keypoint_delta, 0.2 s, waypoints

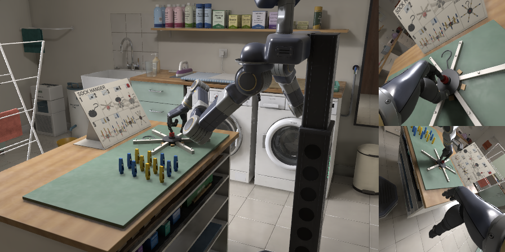R 312 431 1839, 0 100 0, -94 0 -33, 96, tips 15 -12 123, 21 106 124, 4 106 125, -13 107 122, -28 104 102. L -65 525 1621, 0 100 0, 99 0 -15, 20, tips 15 -22 124, 15 -71 125, 6 -43 73, -10 -41 64, -22 -40 58. Base. Camera 603, 0 30 95, 100 1 0

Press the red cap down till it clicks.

R499500499501500500500500503 L501512500496501499504501498t500500500i500501500m500499501r500501502l501500502 B500499500
